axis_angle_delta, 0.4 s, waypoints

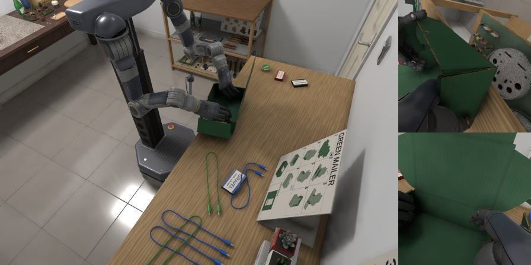R 483 -129 64, -2 49 -87, 98 19 8, 96, tips 17 -28 114, 21 117 116, 4 119 116, -11 117 116, -29 113 95. L 498 72 29, 65 24 -72, -16 97 18, 6, tips 14 -45 123, 20 -67 125, 5 -65 124, -12 -63 122, -28 -65 109. Base. Camera 810 -815 848, -33 54 -77, 88 47 -5

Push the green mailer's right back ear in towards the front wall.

right position: 0.2 -0.1 -0.1; rotation: 0.22 0.10 -0.97 1.2; thumb: -0.2 0.4 0.2; index: 0.0 0.0 0.0; middle: 0.0 0.0 0.0; ring: -0.1 -0.1 0.1; little: 0.1 -0.1 0.1
left position: 0.0 0.0 -0.1; rotation: -0.09 -0.59 -0.80 0.2; gripper: 0.0; thumb: 0.1 -1.1 -0.5; index: 0.0 0.4 -0.1; middle: 0.0 0.3 -0.1; ring: 0.0 0.1 0.0; little: 0.0 0.0 0.0
base: 0.0 0.0 0.0
